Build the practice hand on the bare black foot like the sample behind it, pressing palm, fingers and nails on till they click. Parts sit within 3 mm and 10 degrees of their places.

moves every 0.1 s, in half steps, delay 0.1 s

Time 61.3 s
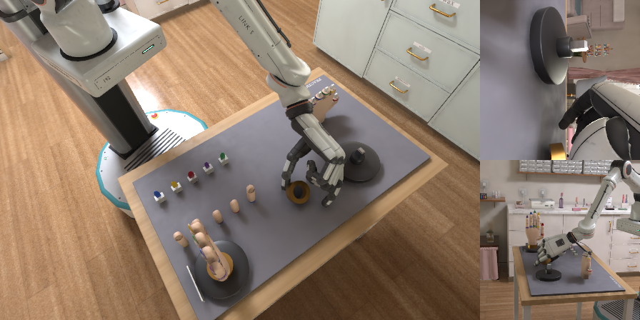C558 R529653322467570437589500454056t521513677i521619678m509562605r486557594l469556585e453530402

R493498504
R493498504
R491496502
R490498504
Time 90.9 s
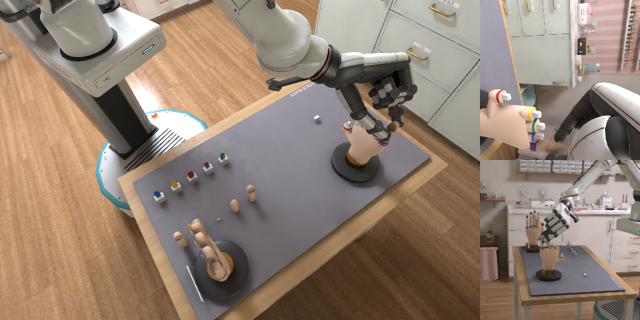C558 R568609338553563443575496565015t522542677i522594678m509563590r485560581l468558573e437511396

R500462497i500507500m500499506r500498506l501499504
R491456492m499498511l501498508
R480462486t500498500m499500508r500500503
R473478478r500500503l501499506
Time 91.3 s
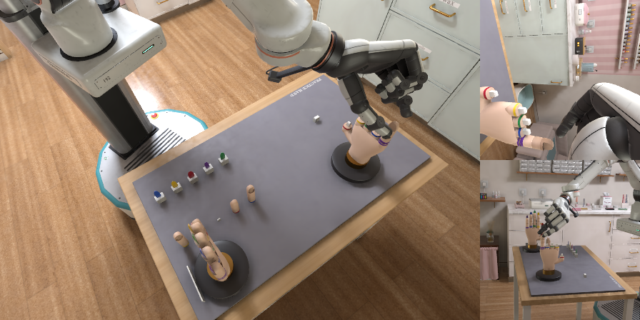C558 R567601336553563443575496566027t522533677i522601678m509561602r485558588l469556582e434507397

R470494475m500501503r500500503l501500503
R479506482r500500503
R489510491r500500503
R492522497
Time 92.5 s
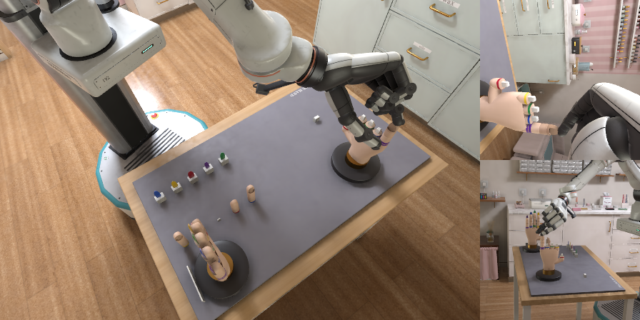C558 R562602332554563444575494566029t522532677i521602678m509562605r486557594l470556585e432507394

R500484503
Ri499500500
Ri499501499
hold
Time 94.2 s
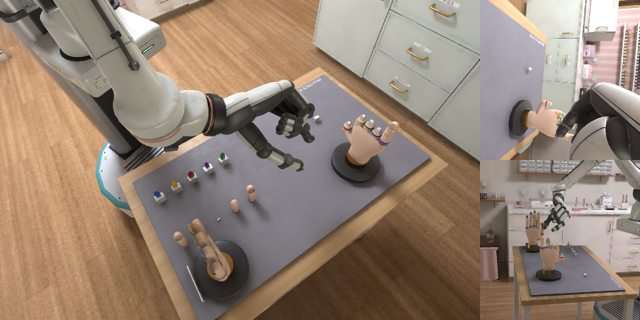C558 R516610324573561470538500593028t522532677i521601678m509562605r486557594l470556585e413506378

R416562480503468497500
R418564482502468496500
R429562485500472497500
R443558489500476497500
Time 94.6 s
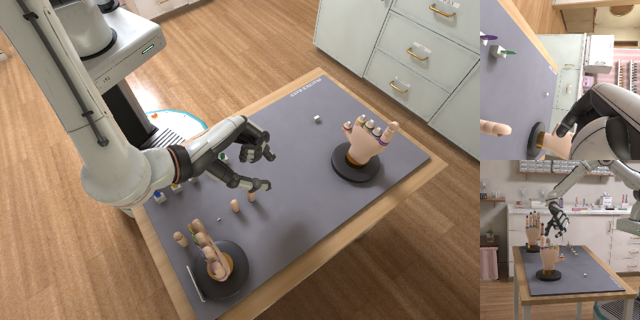C558 R501622321579560487517498598028t522532677i521601678m509562605r486557594l470556585e411515367

R462544493502484499500
R482530497500494500500
R496514501
hold
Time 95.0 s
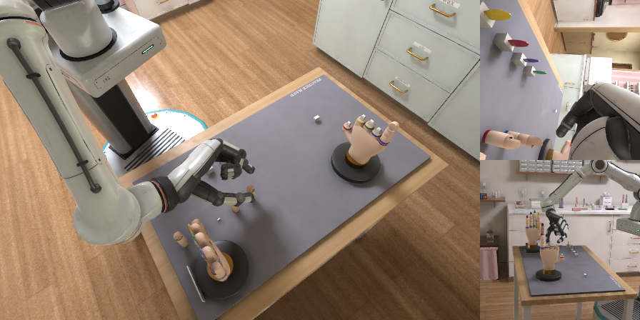C558 R492633320581558497505498600028t522532677i521601678m509562605r486557594l470556585e410525360

hold
hold
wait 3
R501500502
hold
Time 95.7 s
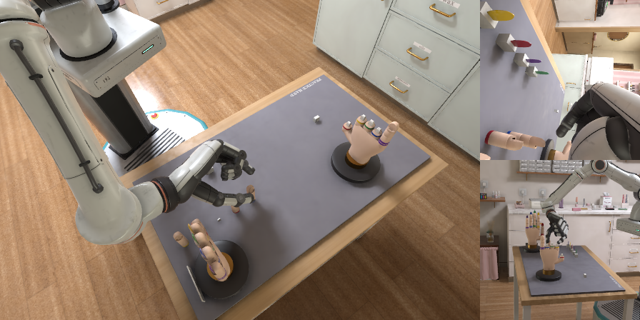C558 R492633320581559497505498600028t522532677i521601678m509562605r486557594l470556585e410525360

hold
hold
R494500505t500505500i500495500
R494504508498500501500
R495518507t500505500i500495500
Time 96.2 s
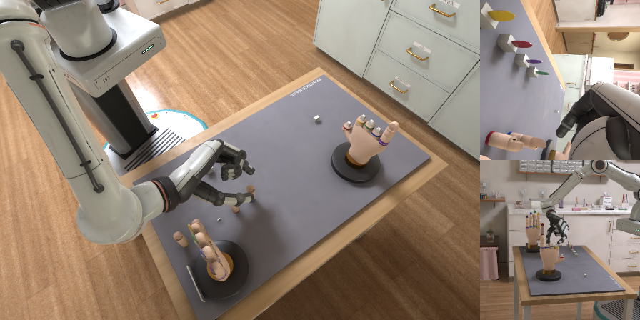C558 R492634320581559496506498600023t522536677i522598678m509562605r486557594l470556585e410525360

R498530504t500504500i500495500
R498538501t500504500i500495500
R498536501t499504500i499495500
R498526501t499505500i500495500
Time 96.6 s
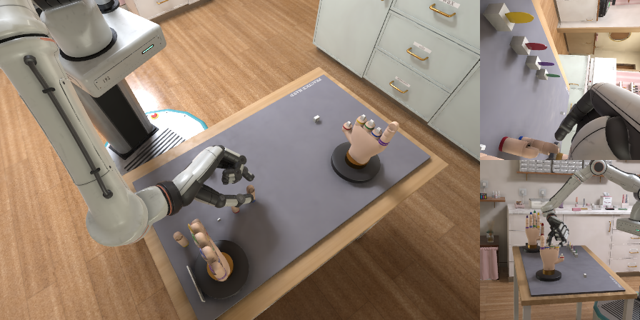C558 R492642321580559497505498600016t522540677i522592678m509562605r486557594l470556585e411530358

R500514503t499504500i500494500
Rt500504500i501494500
R498500501t500505500i500494500
Rt500505500i500494500
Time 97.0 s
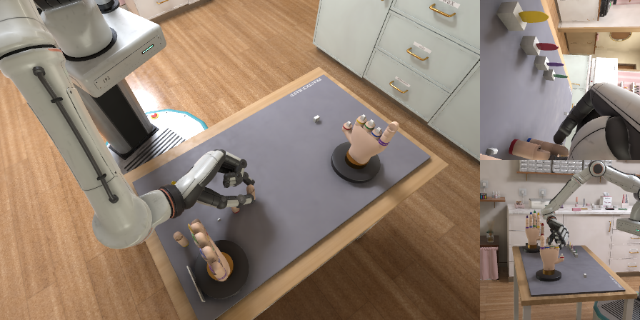C558 R492644321580559496505499600007t521546677i522586679m509562605r486557594l470556585e411531358

Rt500505500i500497500
Rt501506498i501493498m500500499r500500499l501500499
Rt501513496i502486495m500500495r500500496l501500496
Rt502518494i503480493
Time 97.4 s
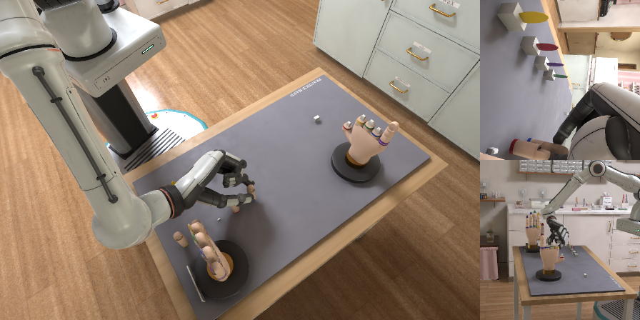C558 R492644321580559496505499600005t521547677i522584679m509562605r486557593l470556584e411531358

Ri503482493m500500495r500500496l501501496
R500496503t502520494i503481494m500500496r500500496l501501496
R500486503m500500496r500501496
R501472502m500500496r500501496l500501497
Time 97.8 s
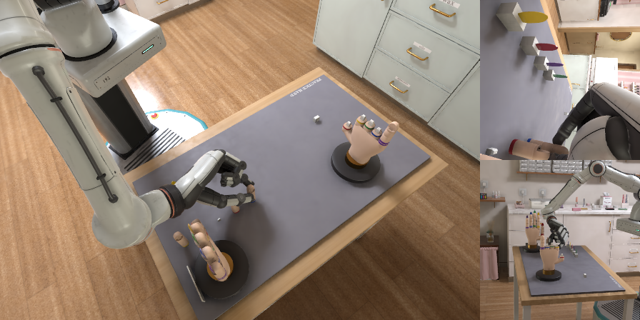C558 R492643321580559496506499600004t521548677i522582678m509563598r486557587l470557578e411530358

R505456503500504503500m500500496r500501496l500501497
R515446505500508506500m500500496r500501496l500501497
R529450512501516510500i503482493m500500496r500501496l500501497
R543460518501526513500m500500496l500501497
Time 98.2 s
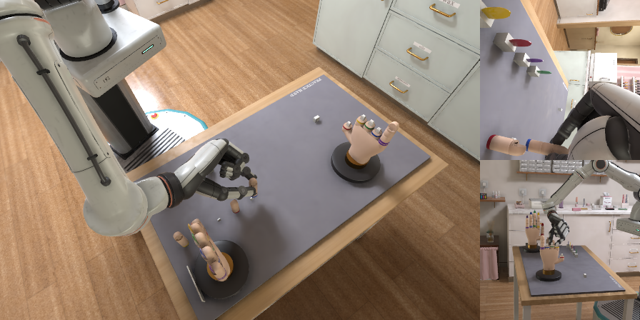C558 R494634321578562492510499599004t521547677i522582679m509563594r486558583l470558575e411524361

R551466522499530517500m500501496r499502498l500501498
R555468524496532517500
R558466524495534515500
R559466525493534514500r500502499
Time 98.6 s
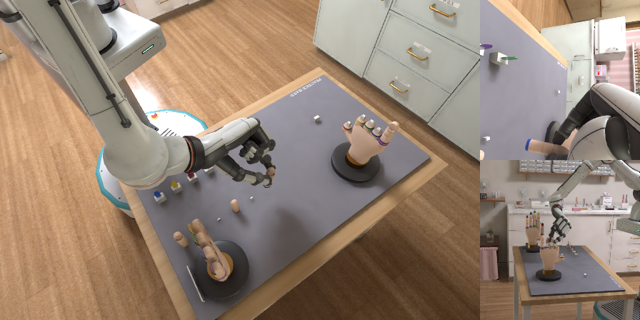C558 R507627325564571472537503593004t521547677i522582678m509564589r486559580l469559573e415508376

R561464524492534512500
R562464525491534511500
R562466525490534506500
R565466526488534505500
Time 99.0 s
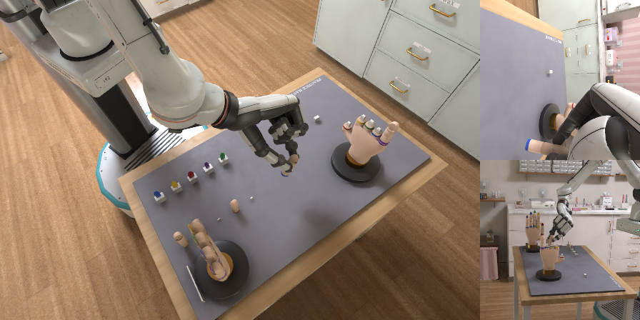C558 R520619330548574453559512580004t521547677i522582678m509564589r486561580l469559572e418500389

R565464526490534504500
R566464524490536501500
R566466524487536498500
R566466524489534496500
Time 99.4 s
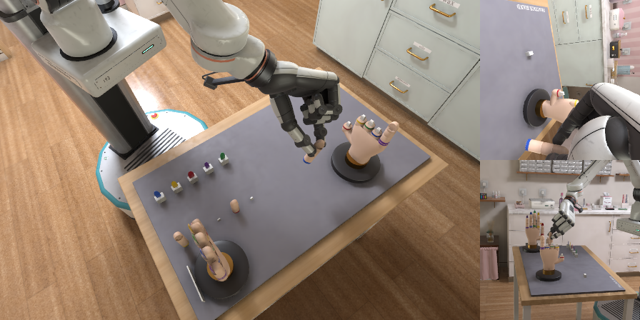C558 R534613334532571437578518560004t521547677i522582678m509564589r486561579l469559572e423497400

R565464523489534494500
R564466521489534491500
R562466520491534489500
R563464517492534488500
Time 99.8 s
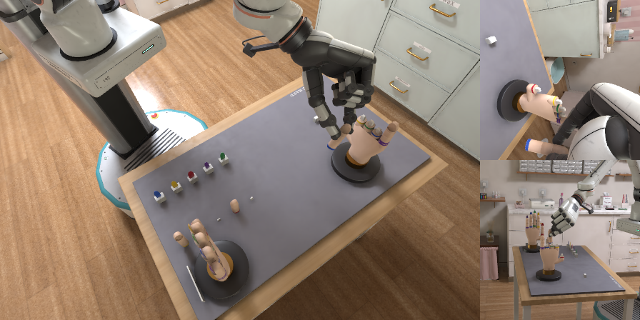C558 R547606339516566426592517536004t521547677i522582678m509564589r486561579l469559572e429498408

R563464517491534484500
R560466517491532484500
R557468517493532482500
R553474515493532482500
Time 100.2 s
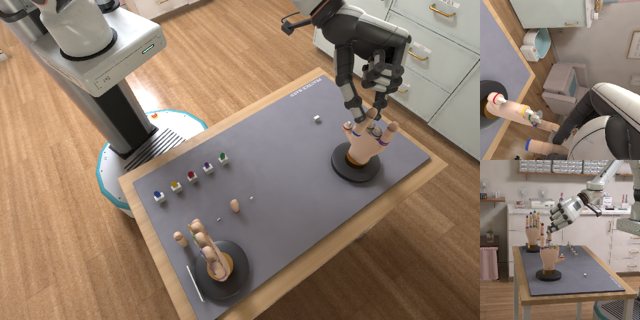C558 R559599342503562421599507510004t521547677i522582678m509564589r486561579l469559572e438504414

R543484513493526482500
R535496509494522484500
R521508506496514490500
R510514502498504494500
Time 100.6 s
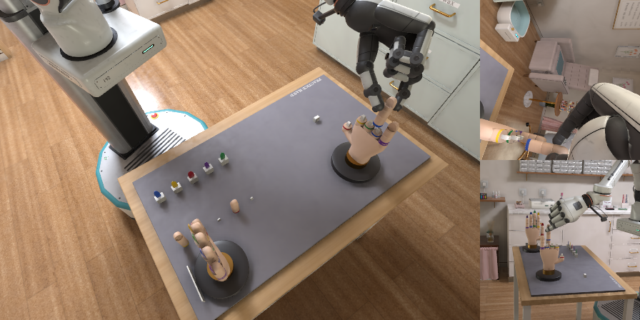C558 R566599345496560420600497492004t521547677i522582678m509564589r486561579l469559572e445511417

R502508499
hold
R497498500500500500500
hold
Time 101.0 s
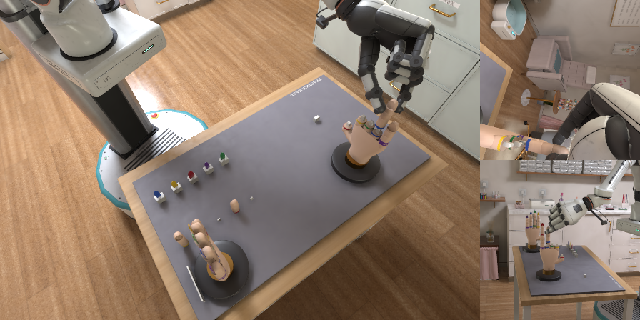C558 R567600345496559420600496492004t521547677i522582678m509564589r486561579l469559572e446512417

R497498500
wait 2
R496498498
R495498497t503521494
hold
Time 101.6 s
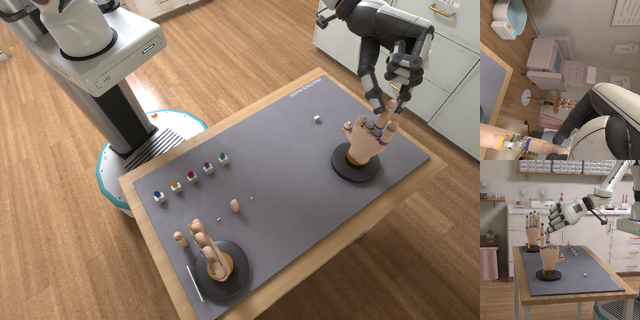C558 R567600345496559420600496492004t521547677i522582678m509564589r486561579l469559572e446512417

hold
hold
R499498498
R500500500499500498500
R500500500
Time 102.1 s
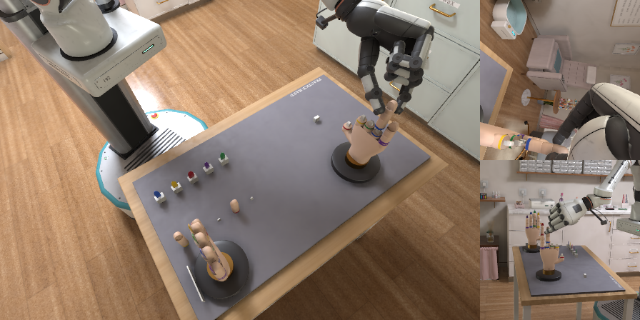C558 R567600344496559419600496492004t521548677i522583678m509564589r486561579l469559572e446512416

R500500500
R499500498
R496504498
R497506500
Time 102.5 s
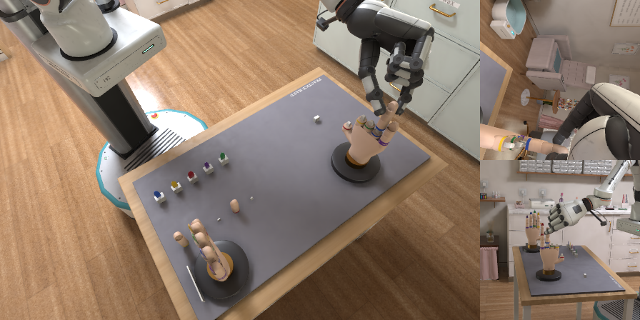C558 R567601344496559419600495492004t521548677i522583678m509564589r486561579l469559572e447513416

R497508500
R497504500
hold
hold
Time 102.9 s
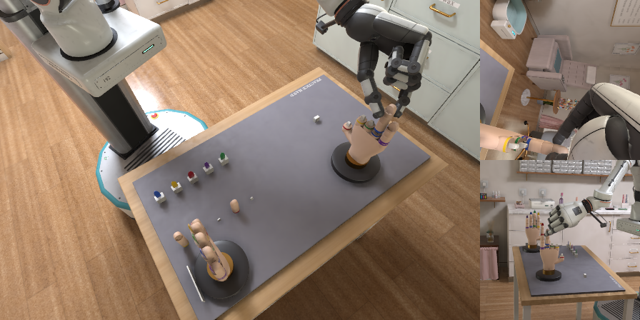C558 R567603344496559419600495492004t521548677i522583678m509564589r486561579l469559572e447513416

R497502500t501510497i501491497
R497504500t499500500i500499500
R497504500t500499500i500501500
R497504500t500499500i500501500
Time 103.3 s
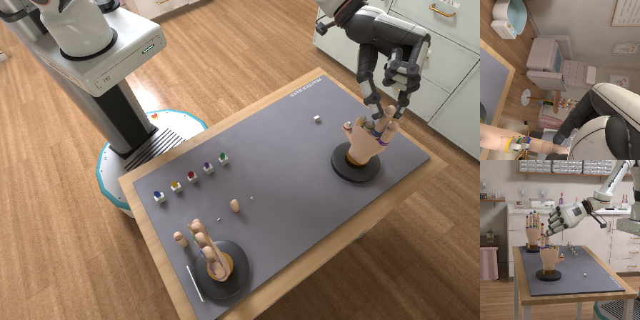C558 R567604344496559419600495492007t521546677i522584679m509564589r486561579l469559572e447514416

Rt501498500i500502500
Rt500498500i499502500
R497492500t500492499i499509499m500498504r500498505l501498504
R497486500t500489499i499513499m500497506l500498504
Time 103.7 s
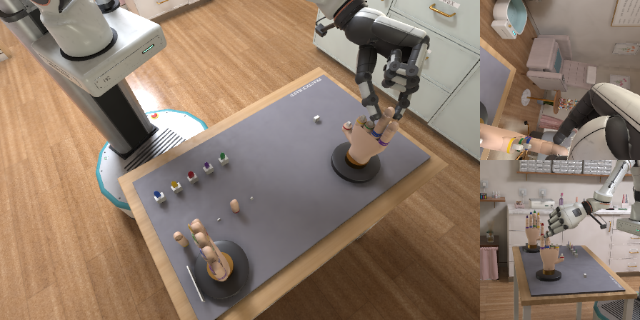C558 R567604344496559419600495492010t521544677i522586679m509564589r486561580l469559572e448514416

R495476497t500489500i499514500m500499511r500496506l501498508
R490464495t500493500m500500509r500498507l501498506
R482460497m500500505r500499506l500500504
R473464500502500499500m499500503r500501505l500500502
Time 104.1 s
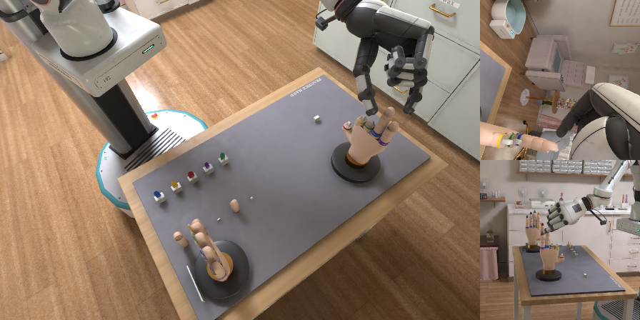C558 R566598343497559419600495492028t521532677i521601678m509562601r486557589l470556581e446511416

R464478502m499500503r500500503l501500503
R462490502m500500503r500500503l501500502
R472504501m500501503l501500502
R484512500
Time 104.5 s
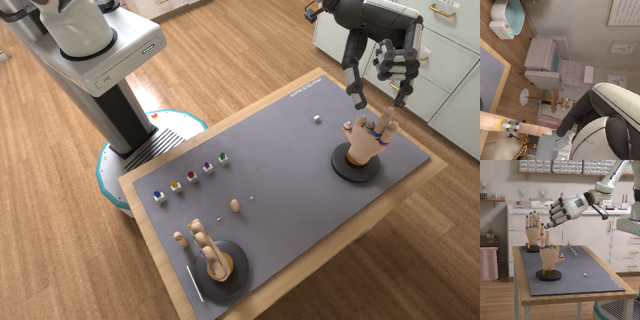C558 R559595344497559419600494493029t521532676i521602678m509561604r486557593l470556584e440505417

R490524501l500499501
R492532499m500500501
R489540499
R487550498i502498499
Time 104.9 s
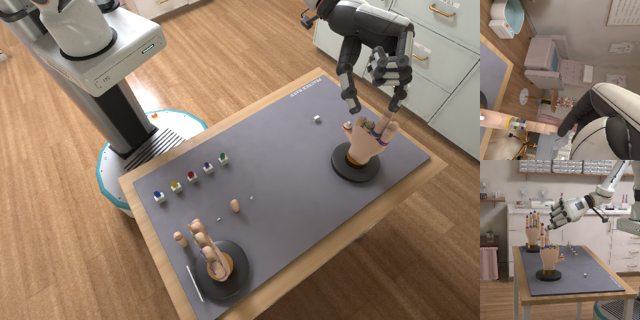C558 R558598344498558419599492492029t521532676i520603678m509562605r486557594l469555585e441505417

R487550498i502497500
R489542496
R496510498i502495500
R502480499i503494500
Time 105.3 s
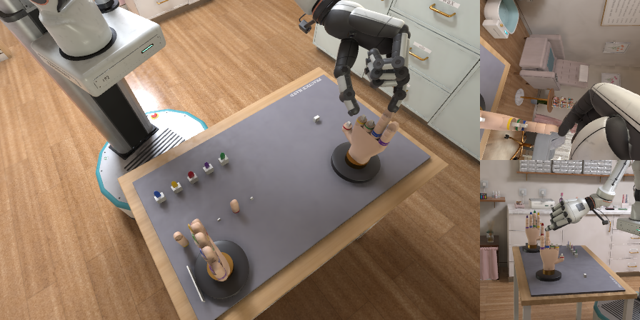C558 R558598344499558419599491492030t521532676i520604678m509562605r486557594l469555585e440505417

R502476499
Ri502496500
R496492501i499501500
hold
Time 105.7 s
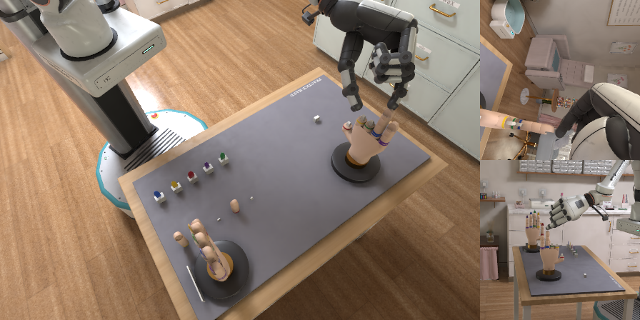C558 R558596344497559419600495492027t521532676i523599678m509562605r486557594l469555585e440504417

R494496500
R483496493501496504500i499501500
R466494485502490509500
R438492472505480512500
